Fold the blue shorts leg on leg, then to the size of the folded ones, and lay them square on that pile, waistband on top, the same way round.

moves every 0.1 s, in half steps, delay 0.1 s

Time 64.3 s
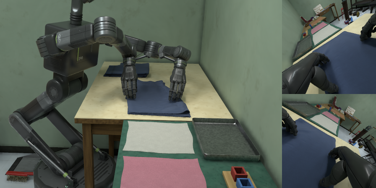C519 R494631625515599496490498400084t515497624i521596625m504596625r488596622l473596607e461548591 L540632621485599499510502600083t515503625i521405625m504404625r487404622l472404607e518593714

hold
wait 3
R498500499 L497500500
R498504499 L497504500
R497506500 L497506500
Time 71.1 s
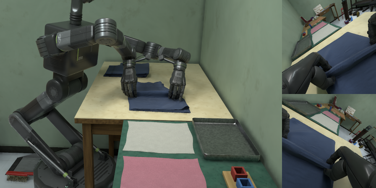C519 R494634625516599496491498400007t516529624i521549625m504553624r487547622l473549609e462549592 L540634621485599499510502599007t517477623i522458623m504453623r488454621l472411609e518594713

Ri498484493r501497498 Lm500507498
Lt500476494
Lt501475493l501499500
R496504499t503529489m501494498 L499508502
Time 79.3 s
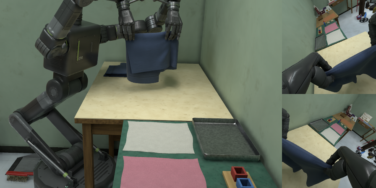C519 R489565648513598515520512403005t516530625i520549625m504551624r488547621l473549609e436509599 L535565657483598508480489597004t517474624i521456623m504455625r488454621l473412610e519559735

R501498538506484502500e508502518 L496498566506484502500
R501498538504484501500 L496496566506486502500
R501496538504484501500 L495496564506486502500
R503496537504484501500 L495496561504484501500e481498552
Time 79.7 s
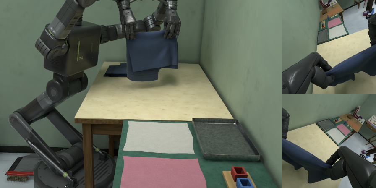C519 R490565658509598520532516407005t517530625i520549625m504551624r488546621l473549609e438510604 L534565673480597510468484593004t516474624i521456623m504455625r488454621l473412610e516560749

R504498535504484501500 L494498559504486501500
R503498534504486501500m500496498 L494496556504486501500
R502498531504488501500 L497498553504486501500
R505498531504488501500 L495498551504488501500
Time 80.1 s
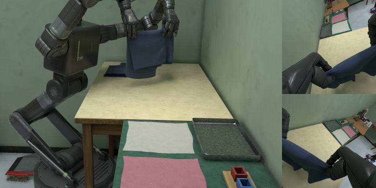C519 R491565665506597523541519411005t517530625i520549625m504550624r488546621l473549609e441511607 L533565684478597510459482589004t516474624i521456623m504455625r488454621l473412610e513560757

R504498530503486500500t501529489 L495496549504488501500
R502498528503488500500 L495496546502488501500
R502498525503490500500 L496496541502490501500
R502498523502490501500 L494498537503492503500
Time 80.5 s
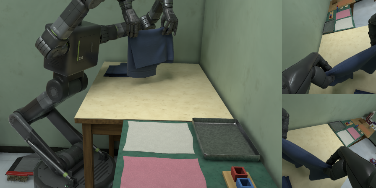C519 R493565672503597526548521415004t517530625i520549625m504550624r488546621l473549609e443512610 L533565695476597509451480585004t516474624i521456623m504455625r488454621l473412610e509562765

R501498520502490501500 L495496533503492500500
R501496517 L496496526503494500500
R499496510503496500500 L497496513502496501500
hold
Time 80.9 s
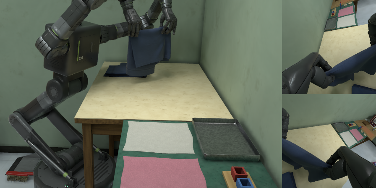C519 R493565677501596527553522418004t517531625i520549625m504550624r488546621l473549609e445513613 L532565701475596509447478582004t516474624i521456623m504455625r488454621l473412610e506563769

hold
R497498497500500500500
L497498500
hold
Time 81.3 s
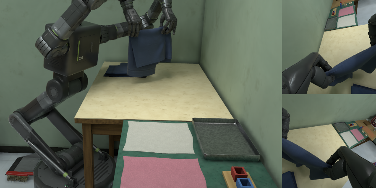C519 R494565676501596527553522419004t517531625i520549625m504550624r488546621l473549609e445513613 L532565701475596509447478582004t516474624i521456623m504455625r488454621l473412610e506563769

L497496500
hold
hold
hold
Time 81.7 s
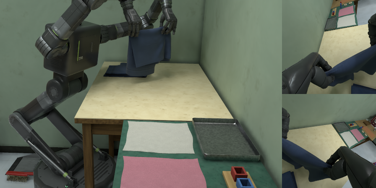C519 R494565677501596527553522418004t517531625i520549625m504550624r488546621l473549609e445513613 L532565701475596509447478582004t516474624i521456623m504455625r488454621l473412610e506563769

hold
hold
hold
hold
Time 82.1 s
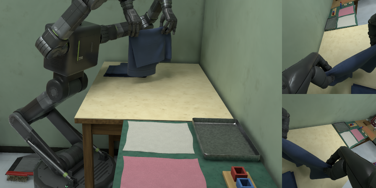C519 R494565677501596527553522418004t517531625i520549625m504550624r488546621l473549609e445513613 L532565701475596509447478582004t516474624i521456623m504455625r488454621l473412610e506563769

hold
hold
hold
hold
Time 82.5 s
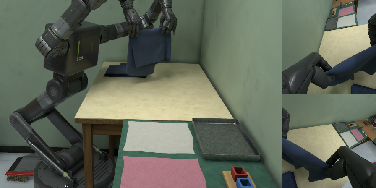C519 R494565677501596527553522418004t517531625i520549625m504550624r488546621l473549609e445513613 L532565701475596509447478582004t516474624i521456623m504455625r488454621l473412610e506563769

hold
hold
hold
hold
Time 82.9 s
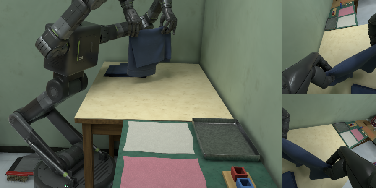C519 R494565676501596527553522418004t517531625i520549625m504550624r488546621l473549609e445513613 L532565701475596509447478582004t516474624i521456623m504455625r488454621l473412610e506563769

hold
hold
hold
hold
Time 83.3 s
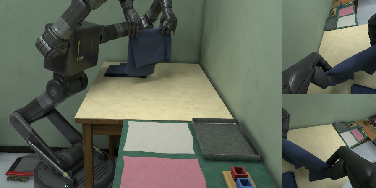C519 R494565677501596527553522418004t517531625i520549625m504550624r488546621l473549609e445513613 L532565701475596509447478582004t516474624i521456623m504455625r488454621l473412610e506563769

hold
hold
hold
hold
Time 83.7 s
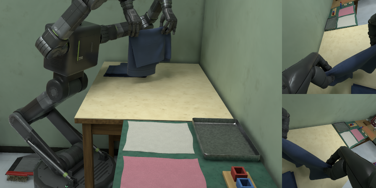C519 R494565676501596527553522418004t517531625i520549625m504550624r488546621l473549609e445513613 L532565701475596509447478582004t516474624i521456623m504455625r488454621l473412610e506563769

hold
B500500501
B500498509
B500494522
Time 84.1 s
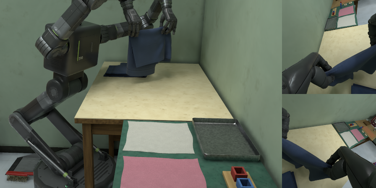C519 R494565677501596527554522419004t517531625i520549625m504550624r488546621l473549609e445513613 L532565702475596509446478581004t516474624i521456623m504455625r488453621l473412610e505563770

B501490537
B502487549
B502484559
B502482567
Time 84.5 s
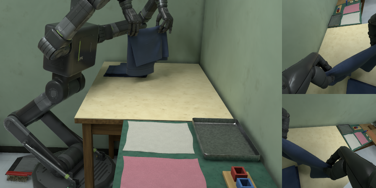C519 R492565683498596527563522426004t518531625i520549625m504550624r488546621l473549609e450513614 L527565713474596506437478574004t516474624i521456623m504455625r488453621l473412610e495562776

B502482571
B502482572
B502482569
B502483565
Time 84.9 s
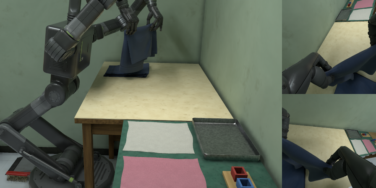C519 R486565695492596526578522441004t518531625i520549625m504550624r488546621l473549609e460513618 L514565732473596500422478559004t516474624i521456623m504455625r488453621l473412610e469563786

B502485556
B501488545
B501492532
B500496518
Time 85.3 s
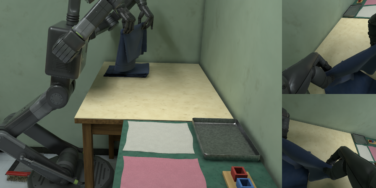C519 R480565702488596524587522455004t518531625i520549625m504550624r488546621l473549609e469514623 L502565743473596496414478545004t515474624i521456623m504454625r488453621l473412610e445563790

B500498508
B500499513
B499498528
B499497545
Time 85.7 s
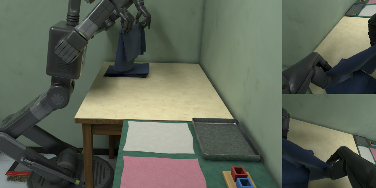C519 R479565705487596523588522458004t518531625i520549625m504550624r488546621l473549609e470514625 L499565747473596495412478542004t515474624i521456623m504454625r488453621l473412610e442563790

B499496556
B498495565
B498495567
Lt502477493 B498495567
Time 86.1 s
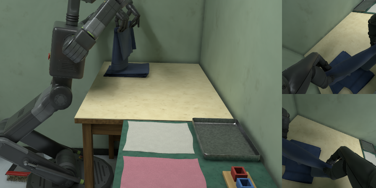C519 R469565716483596521594522475003t519531625i520549625m504550624r488545621l473549609e474513635 L481565761475596490406478526004t515474624i521456624m504454625r488453621l473412610e419563794

B498495563
B499496553
B499497541
B499498527
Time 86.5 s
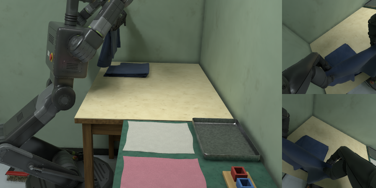C519 R456565726479596517597522493003t519531625i520549625m504550624r488545621l473549609e477513649 L460565772477596486403478507003t515473624i521456624m504454625r488453622l473412610e389563792

hold
hold
hold
hold
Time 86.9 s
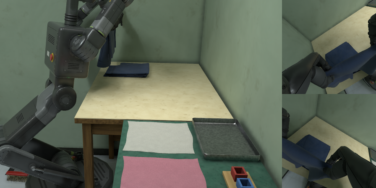C519 R455565727479596517597522495003t519531625i520549625m504550624r488545621l473549609e477514650 L457565773477596485403478505003t515473624i521456624m504454625r488453622l473412610e387563792

hold
hold
R498498496
hold
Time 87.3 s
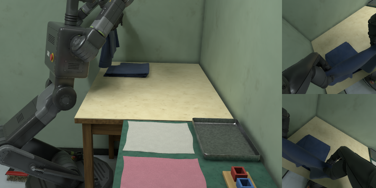C519 R455565727479596517597522495003t519531625i520549625m504550624r488545621l473549609e477513650 L457565773477596485403478506003t515473624i521456624m504454625r488453622l473412610e387563792

R500498497
hold
hold
hold
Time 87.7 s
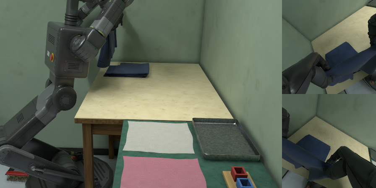C519 R455565727479596517597522495003t519531625i520549625m504550624r488545621l473549609e477514650 L457565773477596485403478506003t515473624i521456624m504454625r488453622l473412610e387563792

hold
hold
hold
hold
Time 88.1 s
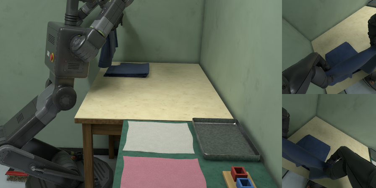C519 R455565727479596517597522495003t519531625i520549625m504550624r488545621l473549609e477514650 L457565773477596485403478506003t515473624i521456624m504454625r488453622l473412610e387563792

hold
hold
hold
hold
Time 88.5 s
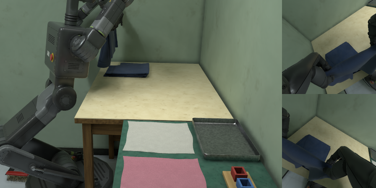C519 R455565727479596517597522495003t519531625i520549625m504550624r488545621l473549609e477514650 L457565773477596485403478506003t515473624i521456624m504454625r488453622l473412610e387563792

hold
hold
hold
hold
